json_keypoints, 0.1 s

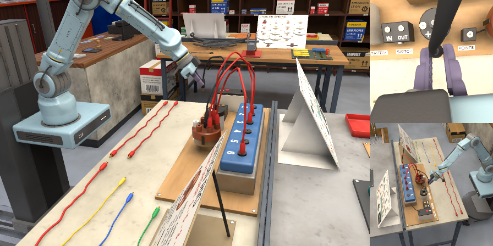R 670 107 212, 61 6 -79, 11 -99 0, 14. Base. Camera 943 -998 575, -27 86 -43, 96 29 -3
{"arm": {"points": [596.5, 99.2, 307.1, 667.7, 123.7, 212.1, 671.4, 89.7, 212.2]}, "base": [0.0, 0.0, 0.000]}

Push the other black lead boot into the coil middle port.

{"arm": {"points": [617.4, 114.7, 287.8, 696.2, 127.5, 197.6, 697.0, 107.1, 197.7]}, "base": [-0.1, 0.1, 0.000]}
